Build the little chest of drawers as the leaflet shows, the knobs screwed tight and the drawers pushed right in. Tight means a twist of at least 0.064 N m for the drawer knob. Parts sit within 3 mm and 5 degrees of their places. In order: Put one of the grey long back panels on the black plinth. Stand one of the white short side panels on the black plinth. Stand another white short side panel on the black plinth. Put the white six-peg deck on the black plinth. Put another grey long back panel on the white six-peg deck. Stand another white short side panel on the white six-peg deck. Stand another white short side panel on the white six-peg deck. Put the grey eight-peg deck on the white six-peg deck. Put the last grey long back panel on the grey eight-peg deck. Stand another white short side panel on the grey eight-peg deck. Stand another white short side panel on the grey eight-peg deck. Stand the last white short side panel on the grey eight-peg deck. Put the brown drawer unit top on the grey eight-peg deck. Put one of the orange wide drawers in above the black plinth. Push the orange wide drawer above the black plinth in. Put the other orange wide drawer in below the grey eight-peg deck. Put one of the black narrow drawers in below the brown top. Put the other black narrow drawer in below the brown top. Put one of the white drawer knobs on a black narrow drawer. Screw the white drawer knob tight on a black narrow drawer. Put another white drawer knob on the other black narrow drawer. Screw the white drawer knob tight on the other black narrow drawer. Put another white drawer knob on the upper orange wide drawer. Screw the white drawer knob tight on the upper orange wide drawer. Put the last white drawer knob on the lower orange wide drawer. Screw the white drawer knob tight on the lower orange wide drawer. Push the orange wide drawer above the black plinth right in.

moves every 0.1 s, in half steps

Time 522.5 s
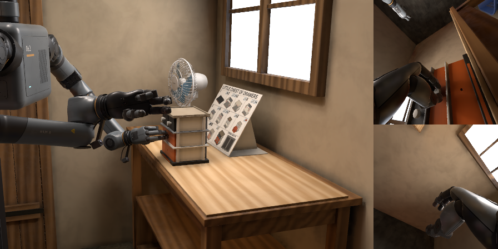C512 R481534477552488416583485554050t517514624i527580625m506580625r487540567e374529442 L476594656595499532470532590010t517470623i524443625m506443624r487459557e372534688

L500500502563502522500
L500500502538500514500
L500500502515500507500
Lm500502499r500499500
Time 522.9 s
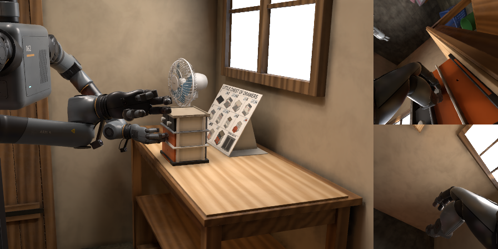C512 R481534477552488416583485554050t517514624i527580625m506580625r487540567e374529442 L476594656595500532468500595010t518470623i524443625m506444624r487458557e372526691

Lt499492498i499507498
hold
Lt500496499i500504499m500501500
Lt501500500i500500499m500501500r500501500
Lt500501500i500499500m500499500
Lt500502500i500499500m500498500
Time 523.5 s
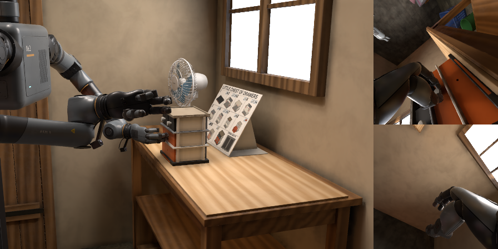C512 R481534477552488416583485554050t517514624i527580625m506580625r487540567e374529442 L476594656595500531469500595012t518470624i524442625m506443625r486458557e372526691

Lt500502500i500498500m500497500
Lt500503500i500497500m500497500
Lt499504500i501490499m500491500r500501504
Lt499502500i501492499m500493500r500502506
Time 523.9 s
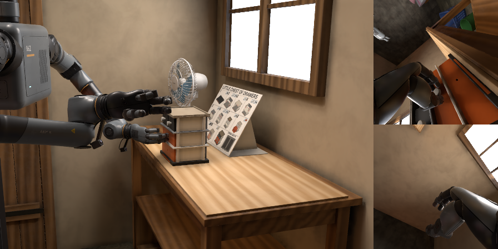C512 R481534477552488416583485554050t517514624i527580625m506580625r487540567e374529442 L476594657595500531469500595023t517475624i525435625m506435624r487459559e372526691

Lt499500500i500495500r500502506
Li500499500r500500505
Lt500499500r500500504
Li500501500
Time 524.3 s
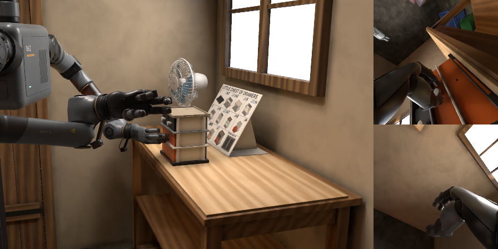C512 R481534477552488416583485554050t517514624i527580625m506580625r487540567e374529442 L476594657595500531469500595025t517474624i525432625m506433625r487460565e372526691

L495500497491500496500
L489500495474500490500r500500501
L487500495450500483500
L489498495431500477500
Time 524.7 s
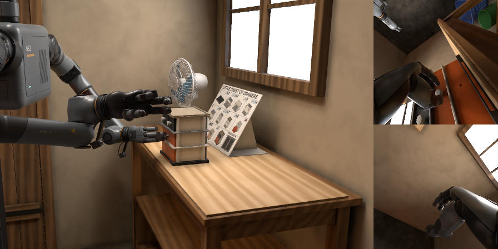C512 R481534477552488416583485554050t517514624i527580625m506580625r487540567e374529442 L474594656595500531470528591024t517474624i525433625m506433625r487460567e371530690

L493498496420500472500
L498500498416500471500
L500500498416498471500
L500500498418498472500
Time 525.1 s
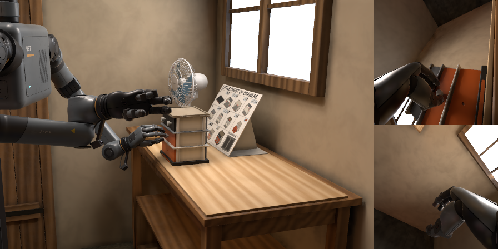C512 R481534477552488416583485554050t517514624i527580625m506580625r487540567e374529442 L473594656595500532481581556024t517474624i525433625m506433625r487460567e372545682

L506500501429498476500
L513498505447500482500
L513498505466500488500
L510500502
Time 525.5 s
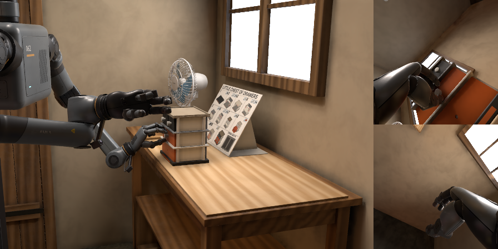C512 R481534477552488416583485554050t517514624i527580625m506580625r487540567e374529442 L475594656595500532492597524023t517472623i525433625m506433625r487460567e374554674

L506502501
hold
Lt500503501
hold
Lt500503501i500501500
Lt500497500i499506500m500505500
Lt500496500
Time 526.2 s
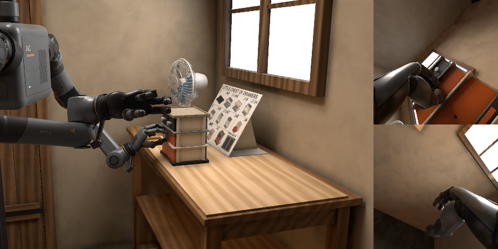C512 R481534477552488416583485554050t517514624i527580625m506580625r487540567e374529442 L475594656595500532492597524020t517471624i525435625m506434625r487460567e374555673

Lt500498500i499506500m500505500
L502498500t500502500i499506500m500505500
L502498500i499506500m500505500
Li499507499m500505500
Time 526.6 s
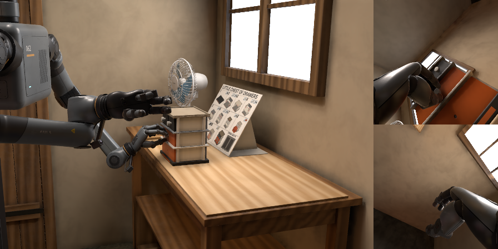C512 R481534477552488416583485554050t517514624i527580625m506580625r487540567e374529442 L475594656595500532492597524013t517470623i525441625m506440625r487460567e374555673

Li500501499m500505500
Lt501495499i500503499m500502499
Lt501488497i500506498m500503497r500500497
Lt502483495i499509497m500506496
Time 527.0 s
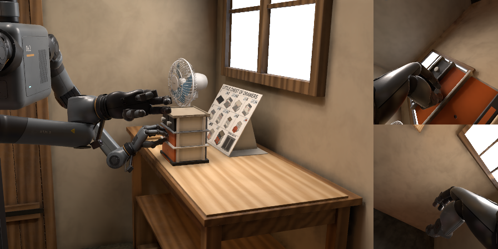C512 R481534477552488416583485554050t517514624i527580625m506580625r487540567e374529442 L475594656595500532492597525010t517469623i524443625m506442624r487460565e374555673

L500502500509500504500i499510496m500507496r500500497
L500500500527500508500m500508497r500500497
L500500500550500515500r500500497
L500502500569500523500t500485496m500507497r500500497
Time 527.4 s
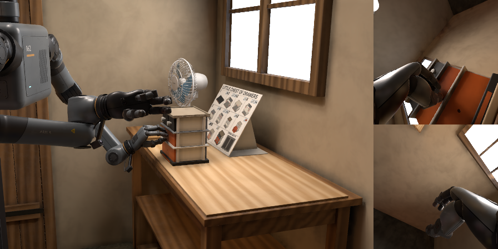C512 R481534477552488416583485554050t517514624i527580625m506580625r487540567e374529442 L476594656595499532486589543009t518469623i524444625m506443624r487460562e374551677

L500502502580500528500
L500502502584500529500r500499497
L500500502584500529500
L500500500584502529500
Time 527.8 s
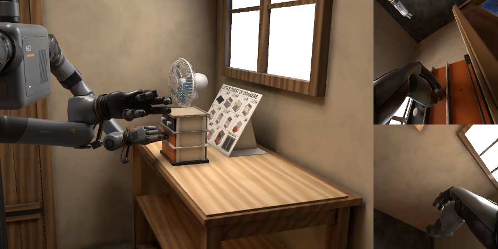C512 R481534477552488416583485554050t517514624i527580625m506580625r487540567e374529442 L476594656595499532470537588007t521467623i524443625m506444624r487459558e373536687

L500500502582502528500t495487495i499512496r500499498
L500500502582502528500
L500500502573500524500e489456514
L500500500557500519500t491488496i499510496m500504498r500499500
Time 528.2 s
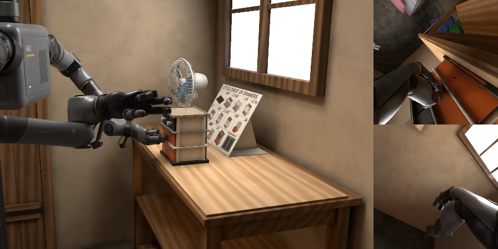C512 R481534477552488416583485554050t517514624i527580625m506580625r487540567e374529442 L476594656595499532469479593004t523466622i524446624m506444624r487458556e371523692

L500498500534502512500
L500496500513502505500t492489496i500503499m500508497
Lt493490496i500502499
hold
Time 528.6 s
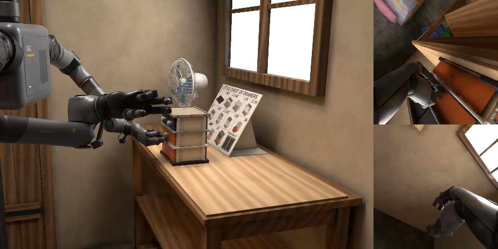C512 R481534477552488416583485554050t517514624i527580625m506580625r487540567e374529442 L476594657595500531471468590002t519465622i524451622m506441625r486457557e371521692

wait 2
Lt494492497
Lt497496499i500501500m500505498
Lt500501500i500499500m500501500
Lm500499500
Lt499502500i500498500m500498500
Lt498502500i500497500m500498500
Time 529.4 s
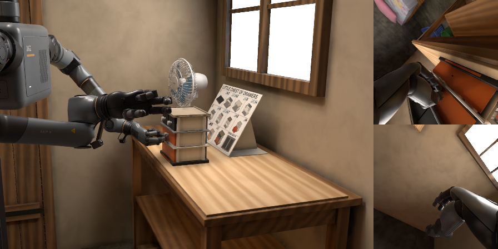C512 R481534477552488416583485554050t517514624i527580625m506580625r487540567e374529442 L476594657595500531471468590006t521467622i524449622m506439625r486457557e371521692

Lt498504500i500496500m500497500
Lt498511500i501485501m500490499r500501504
Lt498513501i502480502m500488499r500501505
Lt498507501i502478502m500493500r500501505
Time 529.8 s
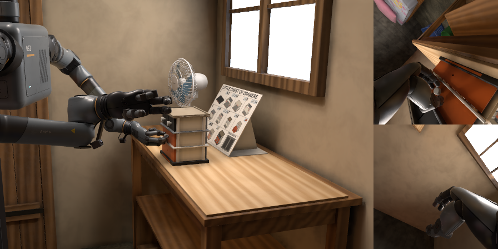C512 R481534477552488416583485554050t517514624i527580625m506580625r487540567e374529442 L476594656595499531470468590031t518478623i525432624m506428624r487458561e371521692

Lt499501501i501488501r500501505
Li500499500m500501500r500501505
Li500504500m500501500
hold
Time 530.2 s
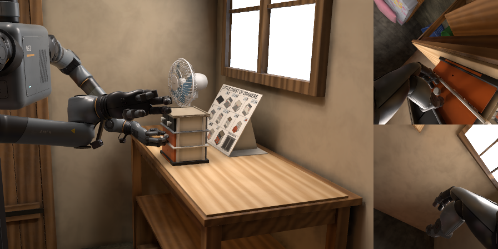C512 R481534477552488416583485554050t517514624i527580625m506580625r487540567e374529442 L476594657595499531471468590033t517477624i526428624m506429624r487459566e371521692

hold
hold
L498500500
L482500496500498500500
L459500491
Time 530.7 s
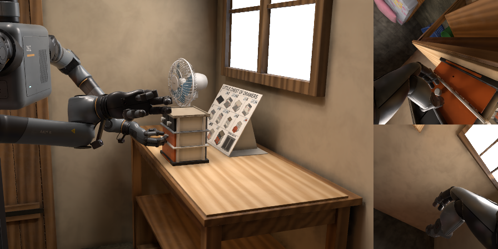C512 R481534477552488416583485554050t517514624i527580625m506580625r487540567e374529442 L473594656595500532470468590032t517477624i526428624m506429625r487459566e370521692

L444496504498490500500
L438488529496478499500
L439484552494470499500
L446484562495466497500
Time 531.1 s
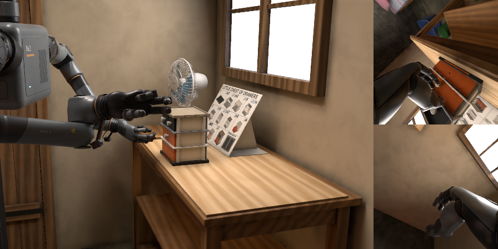C512 R481534477552488416583485554050t517514624i527580625m506580625r487540567e374529442 L460591664588501547455471585032t517477624i526428624m506429625r487459566e363515693

L452484567493464496500
L456482568492462498500
L466482562492462498500
L477482556490462498500
